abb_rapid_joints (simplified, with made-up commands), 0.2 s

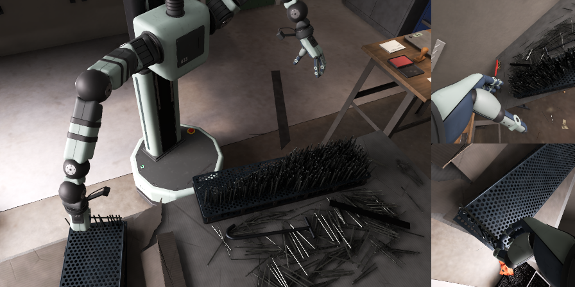R joints 131 50 -38 76 1 -36 -17, 286 -629 142, -48 34 -81, 55 -60 -58, 0, tips 15 32 91, 17 44 92, 6 37 56, -8 35 50. L joints 152 41 48 113 60 -8 -23, 504 220 409, 0 0 -100, -100 0 0, 81, tips 13 10 103, 18 -89 104, 3 -89 105, -11 -90 102. Torso joints 623. Base. Camera 924 -764 1161, -42 49 -76, 73 68 4
T_ROB_R: MoveAbsJ [130.9,49.9,-38.5,76.1,1.0,-35.8,-17.0], v10, fine, tool0;
T_ROB_R: g_MoveTo 0.0;
T_ROB_R: Set_thumb [14.8,31.8,90.5];
T_ROB_R: Set_index [16.5,44.0,91.8];
T_ROB_R: Set_middle [5.7,36.7,55.9];
T_ROB_R: Set_ring [-8.4,34.7,49.7];
T_ROB_L: MoveAbsJ [151.9,40.8,47.6,113.1,59.7,-7.7,-22.7], v10, fine, tool0;
T_ROB_L: g_MoveTo 80.6;
T_ROB_L: Set_thumb [12.6,10.3,103.3];
T_ROB_L: Set_index [17.7,-89.0,104.3];
T_ROB_L: Set_middle [3.4,-89.5,105.3];
T_ROB_L: Set_ring [-10.6,-90.1,102.1];
Set_torso [622.6];
Set_base [0.0,0.0,0.0];

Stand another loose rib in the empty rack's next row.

T_ROB_R: MoveAbsJ [131.5,49.6,-39.0,76.3,1.0,-36.2,-17.1], v30, fine, tool0;
T_ROB_R: Set_thumb [14.9,34.4,88.9];
T_ROB_R: Set_index [16.3,42.4,90.4];
T_ROB_R: Set_middle [5.7,36.7,55.8];
T_ROB_R: Set_ring [-8.4,34.7,49.6];
Set_base [0.1,-0.3,0.0];
